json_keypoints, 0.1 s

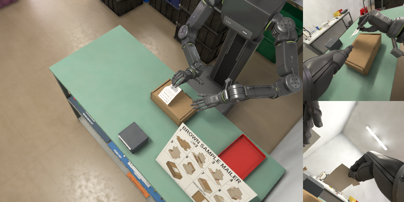R 633 -15 977, 95 -8 -30, 30 -2 95, 0, tips 13 35 104, 18 43 106, 3 45 105, -10 38 101, -23 40 92. L 573 163 952, -22 -16 -96, -79 61 8, 24, tips 47 -87 63, 22 -118 85, 4 -129 85, -15 -122 81, -33 -103 72. Base. Camera 1260 352 2084, -37 -31 -88, -70 71 4
{"right": {"points": [519.5, -5.3, 1013.2, 630.3, -15.0, 967.1, 636.4, -15.4, 986.2], "thumb": [12.5, 35.3, 104.4], "index": [18.4, 42.8, 105.7], "middle": [2.8, 44.5, 105.2], "ring": [-9.7, 37.8, 101.1], "little": [-22.7, 39.9, 91.8]}, "left": {"points": [600.0, 181.8, 1067.2, 556.0, 176.2, 953.6, 590.7, 149.6, 949.9], "thumb": [47.3, -86.9, 62.5], "index": [21.8, -118.1, 84.6], "middle": [3.6, -128.7, 85.4], "ring": [-15.0, -121.8, 81.2], "little": [-33.1, -102.8, 72.4]}, "base": [0.0, 0.0, 0.000]}

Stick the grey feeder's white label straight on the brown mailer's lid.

{"right": {"points": [523.0, 0.1, 993.0, 632.8, -9.2, 944.2, 639.3, -9.8, 963.1], "thumb": [14.4, 51.0, 97.9], "index": [16.8, 32.6, 101.9], "middle": [3.6, 40.5, 103.3], "ring": [-10.2, 37.1, 100.2], "little": [-22.7, 40.4, 91.7]}, "left": {"points": [604.8, 182.2, 1063.4, 561.7, 177.4, 949.4, 596.7, 150.7, 945.8], "thumb": [46.9, -86.8, 62.5], "index": [22.0, -120.8, 80.9], "middle": [3.7, -128.7, 85.3], "ring": [-15.0, -121.7, 82.3], "little": [-33.1, -103.8, 71.3]}, "base": [0.0, 0.1, 0.000]}
